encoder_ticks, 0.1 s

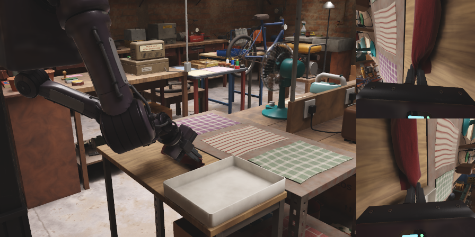R joints 6 24 -59 90 32 -45 -54, 485 -91 53, 70 -1 -71, 71 0 70, 3. L joints 2 23 -53 90 30 -42 -58, 487 95 52, 71 -1 -70, -70 0 -71, 4. Torso joints 941. Base. Camera -176 -902 526, 56 77 -30, 80 -59 -3
2115,2326,1378,3070,2414,1534,1431,3,2073,2311,1442,3073,2388,1572,1392,4,941,0,0,2048

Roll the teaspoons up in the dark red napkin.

2104,2327,1366,3067,2433,1547,1429,0,2060,2314,1431,3072,2405,1586,1391,7,942,0,0,2048
